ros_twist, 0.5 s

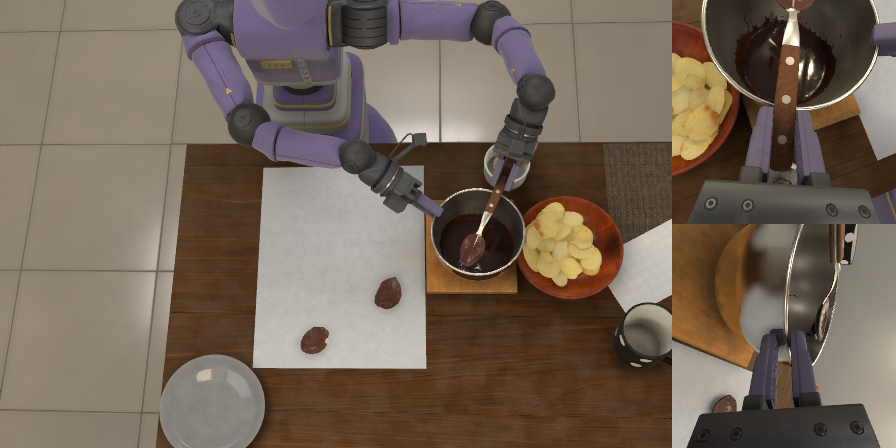R 445 296 121, 42 80 -43, 20 38 90, 10. L 395 422 143, 68 -30 -67, -40 -91 0, 17. Camera 1113 272 1762, -36 -9 -93, -4 100 -8

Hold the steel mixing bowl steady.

right_twist: {linear: {x: 0.000, y: -0.001, z: 0.000}, angular: {x: 0.00, y: 0.00, z: 0.00}}
right_gripper: {position: 0.009}
left_twist: {linear: {x: -0.024, y: 0.009, z: 0.001}, angular: {x: -0.12, y: -0.28, z: 0.00}}
left_gripper: {position: 0.000}
